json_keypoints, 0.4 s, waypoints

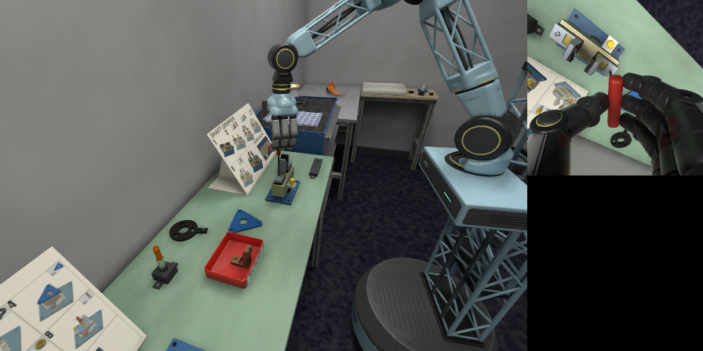R 700 30 1118, 2 9 -100, -44 89 7, 12, tips 0 -19 176, 30 16 178, 0 17 178, -30 17 178. Camera 573 858 1511, 19 -82 -53, -98 -20 -4
{"arm": {"points": [697.1, 19.9, 1237.6, 706.8, 16.1, 1117.0, 692.5, 44.7, 1119.2], "thumb": [0.0, -18.7, 175.5], "index": [30.3, 16.5, 177.9], "middle": [0.0, 16.7, 177.6], "ring": [-30.3, 16.6, 177.9]}}

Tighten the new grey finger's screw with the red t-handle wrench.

{"arm": {"points": [691.5, 28.5, 1237.7, 698.8, 24.8, 1117.5, 704.0, 44.1, 1118.9], "thumb": [0.0, 3.0, 165.9], "index": [30.3, 2.8, 172.9], "middle": [0.0, 5.4, 173.7], "ring": [-30.3, 3.0, 173.0]}}
